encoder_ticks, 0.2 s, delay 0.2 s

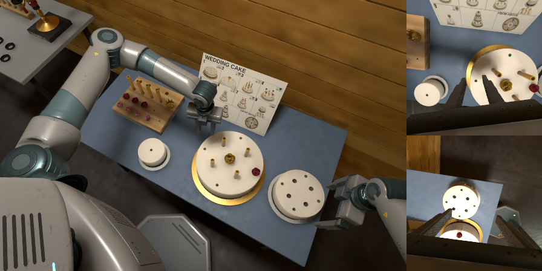R joints 108 54 -123 100 -75 67 -66, 592 -345 296, -4 14 -99, -97 -26 0, 128. L joints 86 37 -104 109 81 -76 105, 557 165 217, 0 0 -100, 51 -86 0, 47. Torso joints 781. Base. Camera 231 -172 1116, 30 33 -90, 69 -72 -3
3275,2660,652,3187,1197,2808,1299,128,3029,2466,867,3292,2974,1188,3237,47,781,0,0,2048

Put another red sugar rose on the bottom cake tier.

3274,2659,652,3186,1196,2807,1299,128,3033,2633,847,3329,2965,1202,3195,50,781,0,0,2048
